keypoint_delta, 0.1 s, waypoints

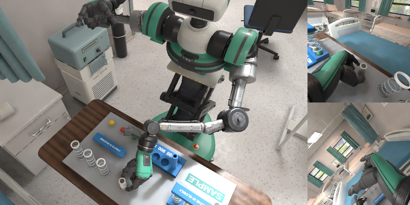R -190 411 673, 25 8 -97, -97 -6 -25, 72, tips 15 -12 123, 15 105 124, 6 44 75, -10 40 67, -22 39 60. L -105 824 297, -62 74 -26, -36 2 93, 23, tips 15 -20 124, 15 -73 125, 6 -44 75, -10 -40 66, -21 -39 60. Base. Camera 1742, 0 78 63, 100 0 0

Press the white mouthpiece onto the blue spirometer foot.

R500499500506501502498500498t500500500i501500501m500500500r500500500l500500500 L494508499502500492498500504t500495500i500503501m500500500r500500500l500500500 B500500500
